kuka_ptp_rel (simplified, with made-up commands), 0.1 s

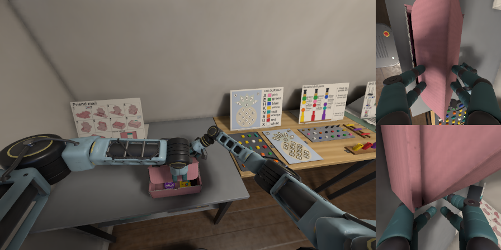R joints 48 20 -51 52 94 -70 -84, 559 -62 840, -3 72 -69, -4 69 72, 7, tips 19 -12 131, 19 11 131, -19 11 131, -19 -11 131. L joints 86 16 -99 109 64 -83 -86, 425 -18 949, 33 0 -94, 94 -3 33, 48, tips 19 32 131, 19 -32 131, -19 -32 131, -19 33 132. Torso joints 736. Base. Camera 137 -13 1445, 75 -11 -65, -15 -99 0

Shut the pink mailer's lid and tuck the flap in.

R: GRIP(7.2)
L: PTP_REL {A1 -0.72, A2 -0.93, A3 -3.02, A4 1.68, A5 -6.05, A6 -0.73, A7 4.33}
L: GRIP(47.3)
